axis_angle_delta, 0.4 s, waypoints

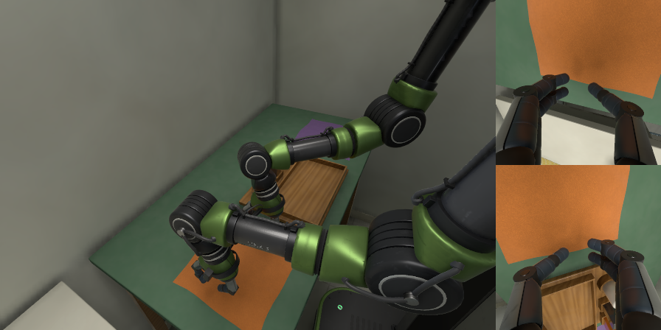R 462 8 862, 28 -7 -96, 93 -21 29, 28, tips 0 -23 145, 12 22 147, -12 22 147. L 508 204 863, 28 -6 -96, -93 22 -29, 28, tips 0 23 145, 12 -22 147, -12 -22 147. Base. Camera 285 469 1467, 31 -73 -61, -93 -35 -5

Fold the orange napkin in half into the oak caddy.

right position: 0.0 -0.3 -6.5; rotation: 0.25 0.97 0.00 13.0; gripper: 2.8; thumb: 0.0 0.0 0.0; index: 0.0 0.1 0.0; middle: 0.0 0.1 0.0
left position: 0.0 -0.2 -6.5; rotation: 0.24 0.97 0.00 12.6; gripper: 2.8; thumb: 0.0 0.0 0.0; index: 0.0 0.0 0.0; middle: 0.0 0.0 0.0
base: 0.0 0.0 0.0
